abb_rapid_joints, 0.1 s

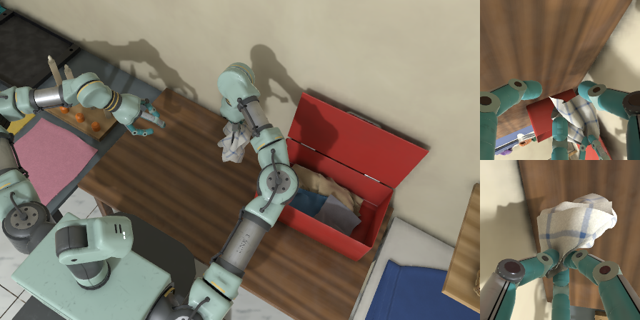R joints 108 7 -88 63 132 -116 -50, 615 -16 212, 22 1 -98, -79 59 -17, 3, tips 0 -9 148, 6 6 148, -9 7 149. L joints 86 66 -75 118 -105 66 66, 514 213 147, 43 -55 -72, 83 55 8, 44, tips 0 30 147, 26 -15 146, -26 -15 147. Torso joints 245. Base. Camera -84 -304 1232, 49 18 -85, 49 -87 10
T_ROB_R: MoveAbsJ [107.6,7.3,-87.6,63.2,131.6,-115.6,-49.6], vmax, fine, tool0;
T_ROB_R: g_MoveTo 3.4;
T_ROB_R: Set_thumb [0.0,-9.0,148.2];
T_ROB_R: Set_index [6.3,5.6,148.3];
T_ROB_R: Set_middle [-9.4,6.9,148.7];
T_ROB_L: MoveAbsJ [86.3,65.7,-75.2,117.9,-104.8,66.4,65.6], vmax, fine, tool0;
T_ROB_L: g_MoveTo 44.0;
T_ROB_L: Set_thumb [0.0,30.0,146.6];
T_ROB_L: Set_index [25.9,-14.9,146.5];
T_ROB_L: Set_middle [-26.1,-15.0,146.6];
Set_torso [244.7];
Set_base [0.0,0.0,0.0];

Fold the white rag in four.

T_ROB_R: MoveAbsJ [111.5,6.2,-87.4,64.3,136.2,-117.4,-46.2], vmax, fine, tool0;
T_ROB_R: g_MoveTo 16.6;
T_ROB_R: Set_thumb [0.0,11.8,136.4];
T_ROB_R: Set_index [-17.9,-9.7,129.9];
T_ROB_R: Set_middle [14.5,-8.2,130.8];
T_ROB_L: MoveAbsJ [82.6,67.8,-73.3,121.6,-103.7,59.9,69.6], vmax, fine, tool0;
T_ROB_L: g_MoveTo 43.8;
T_ROB_L: Set_thumb [0.0,30.1,146.5];
T_ROB_L: Set_index [26.0,-14.9,146.4];
T_ROB_L: Set_middle [-26.2,-15.0,146.6];
